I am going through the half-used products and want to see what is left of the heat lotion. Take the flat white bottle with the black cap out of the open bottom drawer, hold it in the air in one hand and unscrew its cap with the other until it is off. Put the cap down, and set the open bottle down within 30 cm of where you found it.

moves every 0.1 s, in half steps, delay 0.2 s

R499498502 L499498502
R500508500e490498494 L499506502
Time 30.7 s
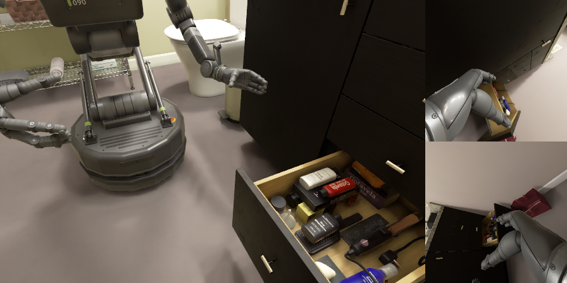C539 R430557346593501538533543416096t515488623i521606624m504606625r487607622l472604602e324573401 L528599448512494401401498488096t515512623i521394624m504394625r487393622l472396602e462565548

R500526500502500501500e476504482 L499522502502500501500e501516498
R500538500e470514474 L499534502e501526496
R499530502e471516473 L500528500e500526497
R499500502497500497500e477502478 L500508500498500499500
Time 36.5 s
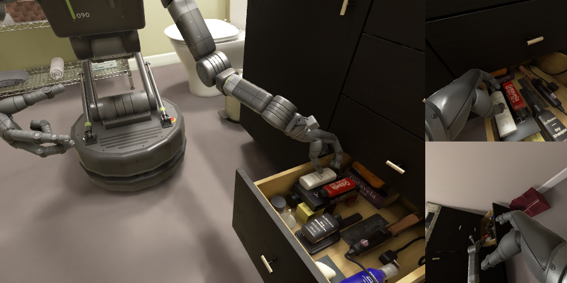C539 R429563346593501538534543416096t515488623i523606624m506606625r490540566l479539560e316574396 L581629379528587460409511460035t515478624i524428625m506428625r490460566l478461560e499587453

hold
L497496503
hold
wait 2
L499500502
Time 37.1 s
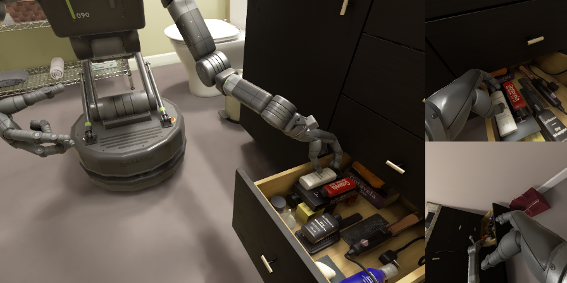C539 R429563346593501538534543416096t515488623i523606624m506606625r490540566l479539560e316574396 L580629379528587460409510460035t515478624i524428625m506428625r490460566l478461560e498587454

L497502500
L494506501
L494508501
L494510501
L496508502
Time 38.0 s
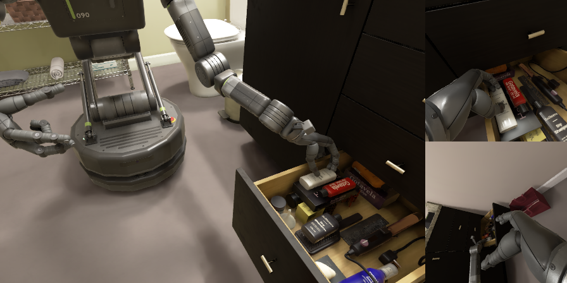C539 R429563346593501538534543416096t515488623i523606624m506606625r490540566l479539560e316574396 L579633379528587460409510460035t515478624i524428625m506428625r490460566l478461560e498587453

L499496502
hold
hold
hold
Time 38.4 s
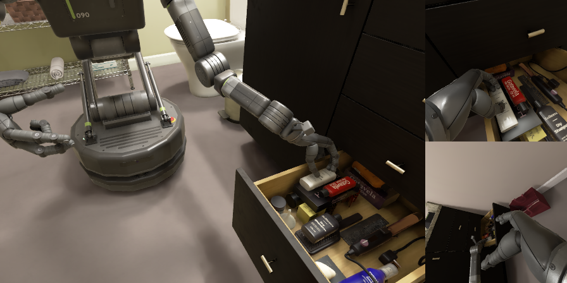C539 R429563346593501538534543416096t515488623i523606624m506606625r490540566l479539560e317574396 L579633379527587460409510460035t515478624i524428625m506428625r490460566l478461560e497587453

hold
Lt499501501
hold
L502498501
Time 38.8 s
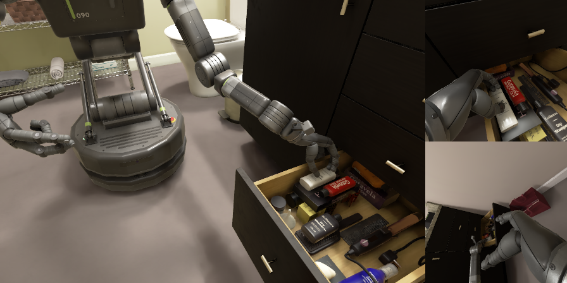C539 R429563346593501538534543416096t515488623i523606624m506606625r490540566l479539560e316574396 L579633379527587460409510460035t515478624i524428625m506428625r490460566l478461560e497587453

L502504501499500504500
L502508501498500506500
hold
Lt499501499
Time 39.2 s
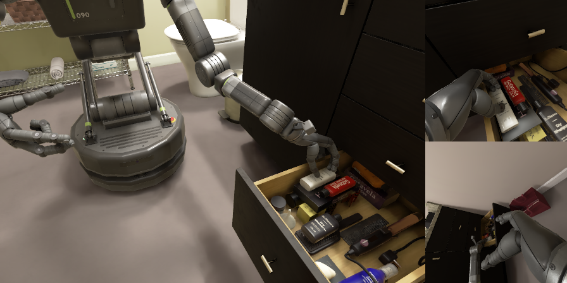C539 R429563346593501538534543416096t515488623i523606624m506606625r490540566l479539560e316574396 L580633379526588459409508460035t515478625i524428625m506428625r490460566l478461560e498587453

hold
hold
hold
hold
L497506503500500503500
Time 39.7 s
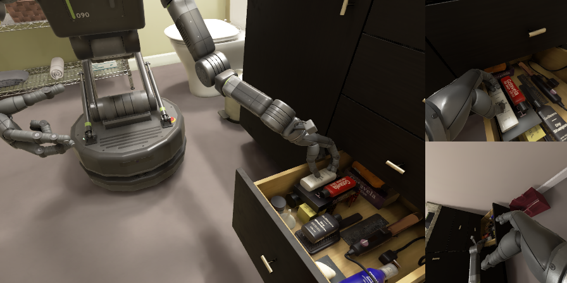C539 R429563346593501538534543416096t515488623i523606624m506606625r490540566l479539560e317574396 L580633379525588459409507460035t516478624i524428625m506428625r490460566l478461560e498587453

L499506504499500504500t499497500i500502500m500501500r500500499l501500499
L497506500499496504500t500492499i499504499m500504499r500500497l501500497
L494506498500494503500t500490498i499505499
L485506493500488503500t500494499i500502499r500500497l501500497
L479506488499482502500t499506501i501496501m499498502r500500502l500500502
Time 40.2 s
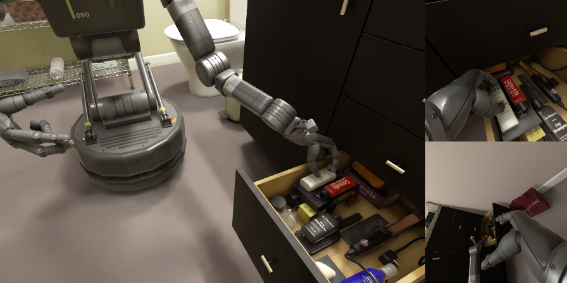C539 R429563346593501538534543416096t515488623i523606624m506606625r490540566l479539560e317574396 L580633379524588459409505459029t516474624i523431625m507429624r490460565l479461558e498586452

L476506482499478502500m499497502r500500502l500500502
L473506483500476503500m499497503
L471508481499474504500t500504501m499498502r500500501l500500501
L470508480499474504500t500503501
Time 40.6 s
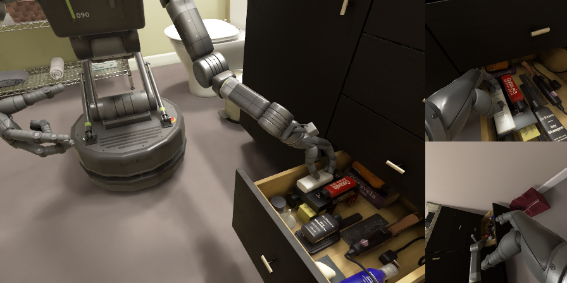C539 R429563346593501538534543416096t515488623i523606624m506606625r490540566l479539560e317574396 L577633376529588462415505448033t515476624i524428626m507428625r490460565l479461559e495584446

L471508481499474504500t500501500m499501501
L473508483499476504500
L479508488499482504500m499503501
L484508492499488504500
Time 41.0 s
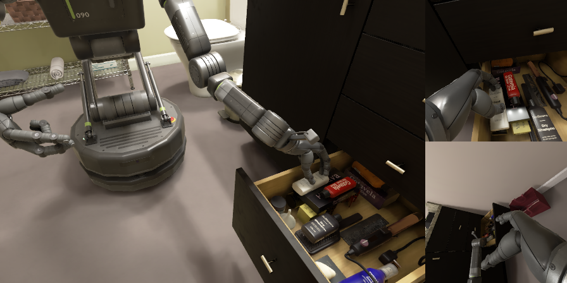C539 R429563346593501538534543416096t515488623i523606624m506606625r490540566l479539560e317574396 L572633373535588467425504434037t515479624i524428626m507425626r490460566l479461559e493580437

Lm499504500
Lm499504500
L496508502m499505500
Lm499504500
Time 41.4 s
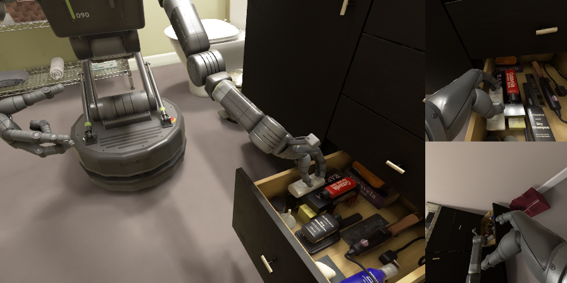C539 R429563346593501538534543416096t515488623i523606624m506606625r490540566l479539560e317574396 L570633371536588469430504429037t515479624i524428626m507426626r490460566l479461559e493577434

hold
hold
Lm499502500
hold
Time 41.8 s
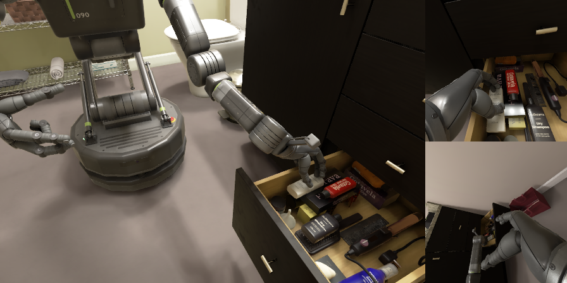C539 R429563346593501538534543416096t515488623i523606624m506606625r490540566l479539560e317574396 L570633371536588469430504429035t515478624i524428626m506429625r490460566l479461559e493577434

Lm499501500
hold
hold
L496498502m500500501
L496490502502504501500t500503500i500497500m500496501
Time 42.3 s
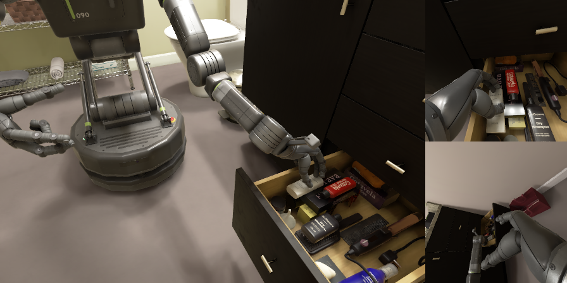C539 R429563346593501538534543416096t515488623i523606624m506606625r490540566l479539560e316574396 L570633371536588469430504429035t515478624i524428626m506430625r490460566l479461559e493577434

L496486499512516502500t500508500i500492500m500490501
L495484496521530500500t500513500i500487500m500484500
L494486492531542500500t500515500i500485499m500484499
L492492491537550500500t500511500
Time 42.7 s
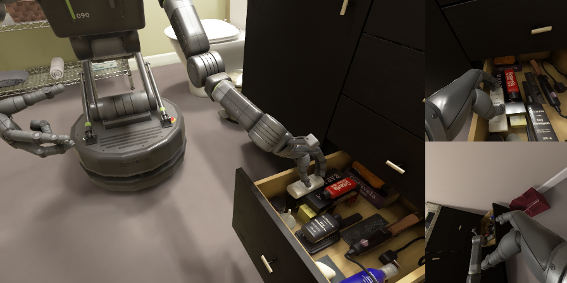C539 R429563346593501538534543416096t515488623i523606624m506606625r490540566l479539560e316574396 L569631370532591473423508437050t515485624i524420626m506420626r490460566l479461559e493579435

L493492489540554499500i500494500
L492494491541556501500
L492496488541556501500
L492496488541556501500
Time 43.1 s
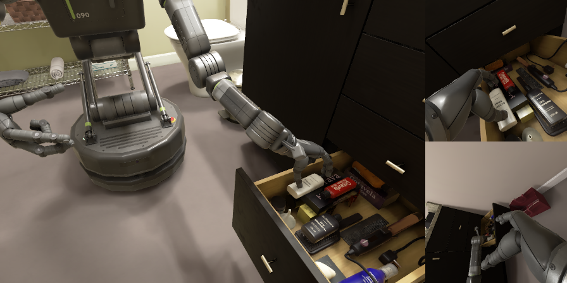C539 R429563346593501538534543416096t515488623i523606624m506606625r490540566l479539560e316574396 L567630369525596488406521472072t515496624i524409625m506409625r490460566l479461559e494580438

L491498489540556499500
L489500488538556501500
L489502488541556501500
L489502488541554501500
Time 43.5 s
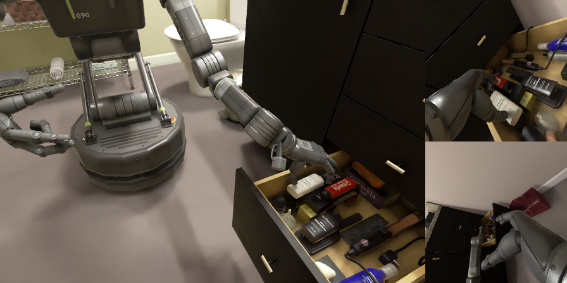C539 R429563346593501538534543416096t515488623i523606624m506606625r490540566l479539560e316574396 L565630367524597506404522517072t515496624i524409626m506409625r490460566l479461559e496581440

L488504490540554499500
L489506491538554501500
L491506492534548500500
L491506492528540500500
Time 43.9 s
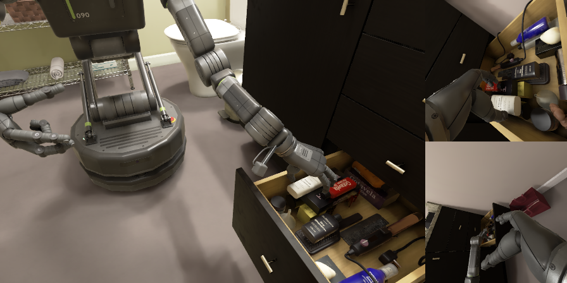C539 R429563346593501538534543416096t515488623i523606624m506606625r490540566l479539560e316574396 L563631365529593523418512556072t515496624i524409626m506409625r490460566l479461559e499580441

L494506495521528500500
L497504497513518500500
hold
L499498502
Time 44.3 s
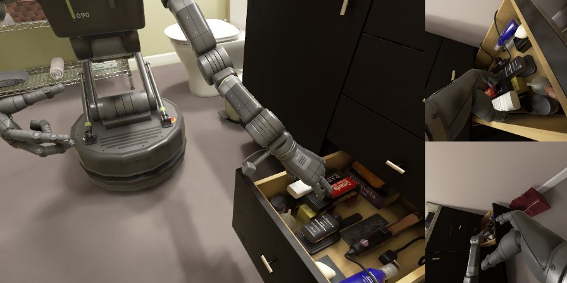C539 R429563346593501538534543416096t515488623i523606624m506606625r490540566l479539560e316574396 L562633364535588531432502573072t515496624i524409626m506409625r490460566l479461559e500578440

hold
hold
L500502503500502500500
L502506501t500496500i500502500m500503500
L502510501t500494500i500508500m500505500
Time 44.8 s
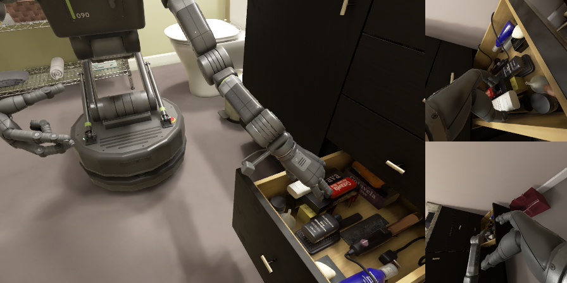C539 R429563346593501538534543416096t515488623i523606624m506606625r490540566l479539560e316574396 L562633364536588531433501574072t515496624i524409626m506409625r490460566l479461559e500578440

L500506500t500494500i500510500m500505500
L500504500t500495500i500504500m500505500
L501502498t500501500i500503500m500505500
L501500498t500497500m500501500
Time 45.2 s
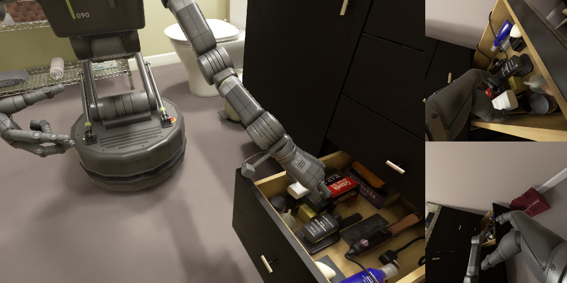C539 R429563346593501538534543416096t515488623i523606624m506606625r490540566l479539560e316574396 L563635364536588531433501575060t515491624i524418626m506415625r490460566l479461559e500578440

L501500498t501493500i499504500m500501500r500500499l500500499
L501498498t501491500i499504500m500502500r500499498l500500498
L503498497t501492500i500504500m500503500r500500497
Lt500501500i500498500m500502500r500500501l500500501
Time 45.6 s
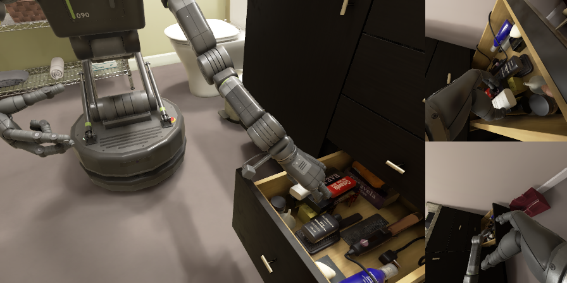C539 R429563346593501538534543416096t515488623i523606624m506606625r490540566l479539560e316574396 L563635363536588531433501575052t515486624i523421626m506418625r490460565l479461558e500577438

L501498498t500504500
Li500497500
hold
hold
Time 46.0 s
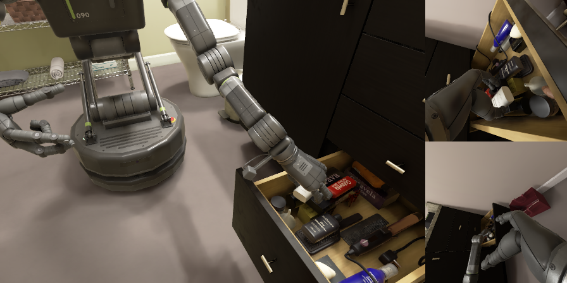C539 R429563346593501538534543416096t515488623i523606624m506606625r490540566l479539560e316574396 L564636362536588531433501575053t515487624i523419626m506419625r490460566l478461559e500576437

Lt500499500
hold
L500498503497500500500
L501502508493500502500
L501504511491498505500
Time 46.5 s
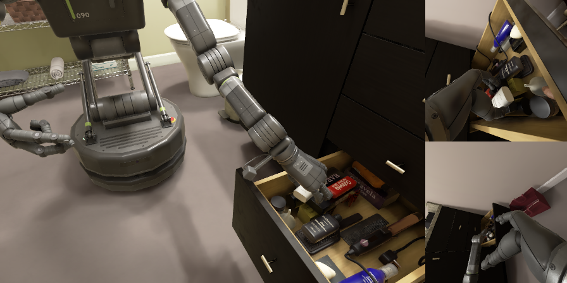C539 R429563346593501538534543416096t515488623i523606624m506606625r490540566l479539560e316574396 L564636362536588530433502575053t515487624i523419626m506419625r490460566l478461559e500576438

L501508514491498505500
L501508508491498505500
L501510508492500504500
L500506503t500495500i500505500m500505500
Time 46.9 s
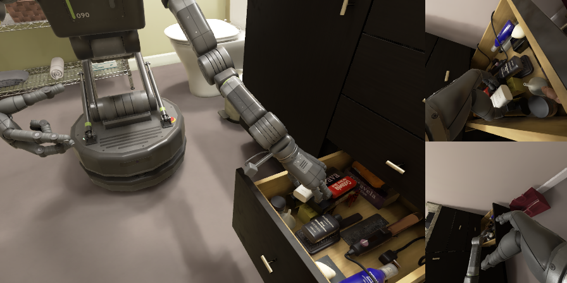C539 R429563346593501538534543416096t515488623i523606624m506606625r490540566l479539560e316574396 L564638364533591525433504574053t515487624i523419626m506419625r490460566l478461559e501579442

L499504502
Lt500495500i500505500
Lt500496500i500505500m500504500
Lt500496500i500505500m500504500
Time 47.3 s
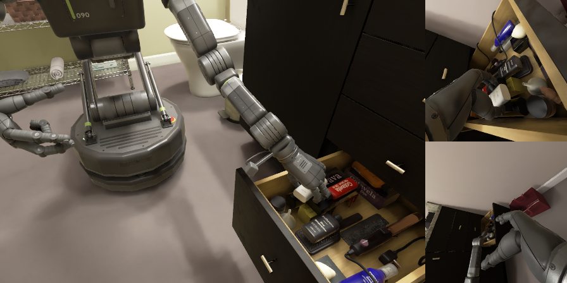C539 R429563346593501538534543416096t515488623i523606624m506606625r490540566l479539560e316574396 L564639364532592523433505574044t515482624i523423626m506424625r490460566l478461559e501579442

Lt500496500i500506500m500504500
Lt500501500i501506500m500499500
Li501506500
Lt500494499i500503499m500503499
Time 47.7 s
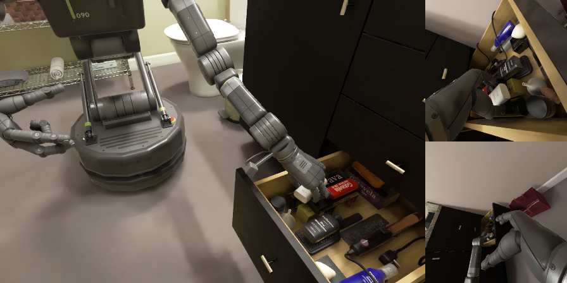C539 R429563346593501538534543416096t515488623i523606624m506606625r490540566l479539560e316574396 L564639364532592523433506574039t515481625i523428626m506426625r490460566l478461559e501579442

Lt501483497i499505498m500508498r500500498l501500498
Lt502475494i499508497m500511497r500500497
Rt500503501i500494501m500497500 Lt502476494i499510498m500510497l501500497
Rt500508501i500489501m500492500 L500490503i499511498m500511497r500500497
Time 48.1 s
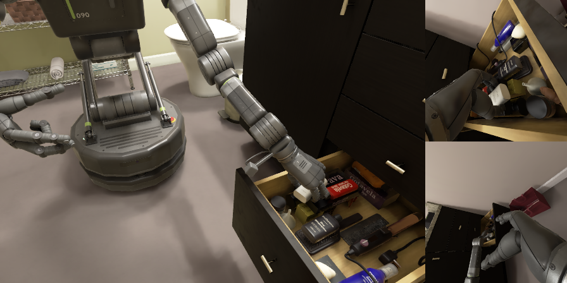C539 R429563346593501538534543416096t515488623i523606624m506606625r490540566l479539560e316574396 L564639364532592523433505574037t515480624i523429625m506427625r490460564l479461558e501580442

Rt500512501i501486501m500488500 L500478503r500500497l500500498
Rt500512500i501488500m500488500 L500458503t502481496i499510498m500509498l500500498
Rt500511500i500489500m500488500 L499442502t502484497i499508498m500508498r500500497l500499498
Rt500512500i500489500m500488500 L497432500l500499498
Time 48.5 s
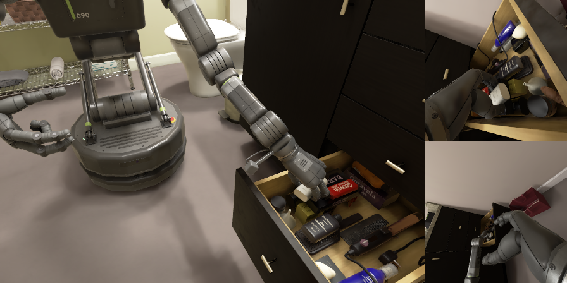C539 R430563346593501538534543416078t515500624i524590626m506595625r490540566l479539560e316574396 L564635364532592523433505574036t515479624i524429625m506427625r491460561l479461555e501580443

Rt500514500i500490500m501488500 L493434499503504497500t501482496i499509498m500509497r500500497l500499498e512496507
Ri500495500m501490500 L478440498506516490500t501479495i499510498r499499498l500499498
Rt500504500i500497500m500495500 L458448494510530482500t501477494i499511498m499511497l500499498
Rt500498500i500499500m500499500 L441456490511540478500r500499499
